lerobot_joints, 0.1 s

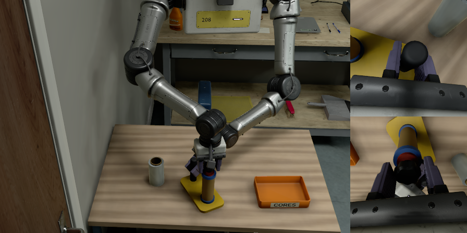R joints 70 18 -89 66 -106 77 -137, 611 -99 1029, 0 0 -100, 12 -99 0, 47. L joints 30 4 -64 69 -146 22 -6, 515 -145 925, 46 -72 -51, -84 -54 0, 24. Torso joints 549. Base. Camera 1683 -249 2004, -81 3 -58, 4 100 -1
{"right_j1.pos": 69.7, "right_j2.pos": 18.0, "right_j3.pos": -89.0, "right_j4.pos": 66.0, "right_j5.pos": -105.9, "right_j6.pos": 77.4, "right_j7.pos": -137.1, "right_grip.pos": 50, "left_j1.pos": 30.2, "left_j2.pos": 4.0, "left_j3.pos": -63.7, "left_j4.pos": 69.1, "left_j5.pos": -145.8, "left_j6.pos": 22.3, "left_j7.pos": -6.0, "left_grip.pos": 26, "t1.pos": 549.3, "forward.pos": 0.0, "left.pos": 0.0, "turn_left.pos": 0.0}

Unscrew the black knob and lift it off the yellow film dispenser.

{"right_j1.pos": 68.7, "right_j2.pos": 17.9, "right_j3.pos": -87.1, "right_j4.pos": 65.9, "right_j5.pos": -107.3, "right_j6.pos": 78.6, "right_j7.pos": -109.5, "right_grip.pos": 50, "left_j1.pos": 30.3, "left_j2.pos": 3.9, "left_j3.pos": -63.7, "left_j4.pos": 69.1, "left_j5.pos": -146.0, "left_j6.pos": 22.6, "left_j7.pos": -5.9, "left_grip.pos": 17, "t1.pos": 549.3, "forward.pos": -0.1, "left.pos": 0.0, "turn_left.pos": 0.0}
